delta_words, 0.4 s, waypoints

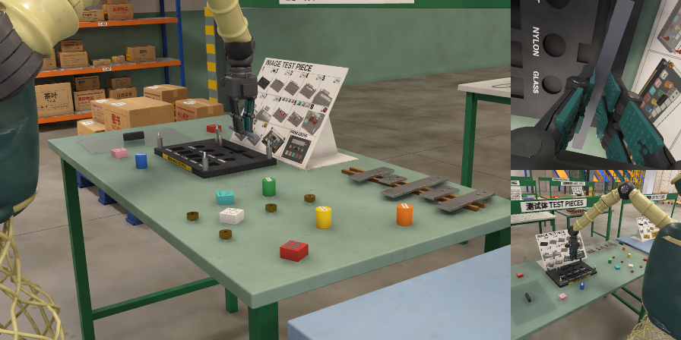R -47 367 1752, 0 100 0, 90 0 43, 14. Base. Camera 466, -1 27 96, 100 3 0

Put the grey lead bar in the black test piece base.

R left 20 down 47 away 21 ccw 6 close 14 B500500500
